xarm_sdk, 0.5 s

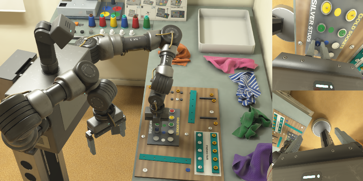R 372 -212 456, 0 0 -100, -50 -86 0, 110. L 391 264 47, 0 0 -100, 97 24 0, 19. Base. Camera 790 -994 1452, -28 70 -66, 94 35 -3
right.set_servo_cartesian([372.3, -211.6, 456.1, -180.0, -0.2, -30.3])
right.set_gripper_position(850)
left.set_servo_cartesian([390.6, 263.9, 46.5, -179.9, 0.0, 104.1])
left.set_gripper_position(146)
base.move(0.0, 0.0, 0.0)

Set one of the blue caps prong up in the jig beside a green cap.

right.set_servo_cartesian([372.0, -211.8, 456.0, -179.9, -0.2, -30.3])
left.set_servo_cartesian([390.6, 264.0, 37.6, -179.9, 0.0, 104.1])
left.set_gripper_position(224)
base.move(0.2, 0.0, 0.0)
